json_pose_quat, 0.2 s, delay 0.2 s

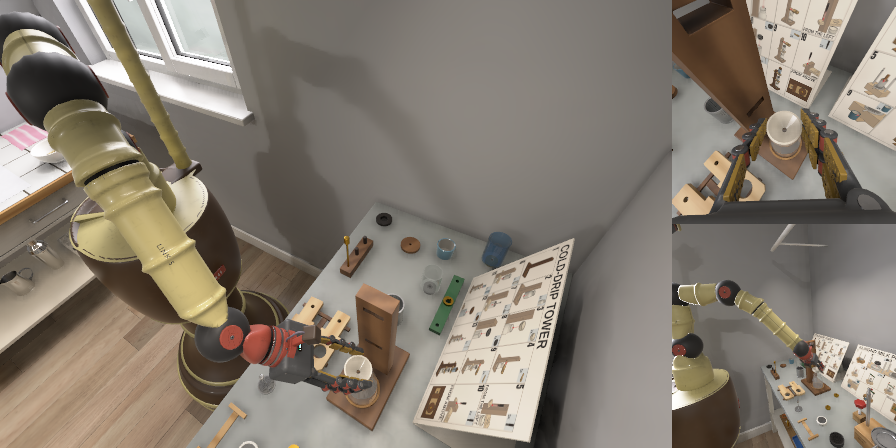R 693 -78 158, 60 39 -70, 53 -85 -1, 53. Base. Camera 827 -277 838, -39 56 -74, 87 49 -8
{"arm": {"position": [0.693, -0.078, 0.158], "rotation": [0.111, -0.886, -0.254, -0.371], "gripper": 0.053}, "base": [0.000, 0.000, 0.000]}

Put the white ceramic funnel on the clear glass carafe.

{"arm": {"position": [0.695, -0.076, 0.151], "rotation": [0.109, -0.886, -0.252, -0.374], "gripper": 0.046}}
